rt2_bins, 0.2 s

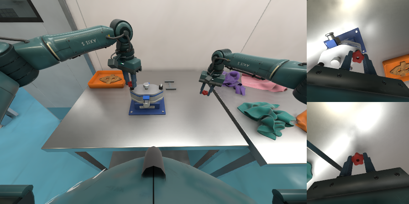R 582 -307 49, 0 0 -100, 46 89 0, 31. L 519 107 157, 0 0 -100, 54 84 0, 31. Base. Head 0 45. Camera 111 0 437, 71 0 -70, 0 -100 0

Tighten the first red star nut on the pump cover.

0 128 128 128 128 128 128 255 128 128 129 130 128 129 157 128 128 128 128 128
